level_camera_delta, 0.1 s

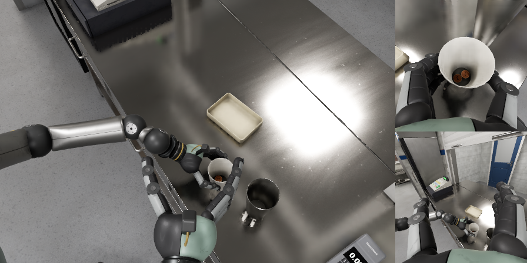R -16 509 224, 8 7 99, 100 3 -9, 126, tips 0 -75 145, 23 74 147, 0 74 147, -23 74 147. L 55 995 427, 80 58 -18, -22 -1 -98, 71, tips 0 51 145, 23 -36 147, 0 -38 147, -23 -33 147. Camera 1069, -1 86 50, 100 1 0

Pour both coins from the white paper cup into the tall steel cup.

R500500500500500500500 L500492500500500500483t500492500i500502499m500504499r500501499
